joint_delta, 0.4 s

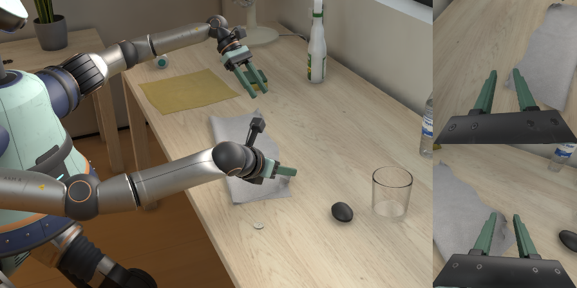R joints 74 -21 -58 32 -96 48 -41, 564 269 50, 20 81 -55, 97 -24 -1, 35. L joints 124 112 -107 84 -68 73 -52, 368 596 73, 67 -28 -69, -38 -92 0, 33. Torso joints 150. Camera 945 -752 745, -41 76 -50, 90 44 -7

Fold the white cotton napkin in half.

R499501499502499499502500 L494505467484517480455500
